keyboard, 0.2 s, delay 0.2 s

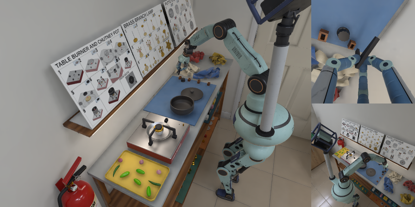R 144 850 1514, -31 92 23, -82 -38 42, 2, tips 0 -15 146, 5 3 145, -5 3 145. Base. Camera 1791, -4 62 78, 100 7 0

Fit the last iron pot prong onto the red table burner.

> a10 r9 s44 z14
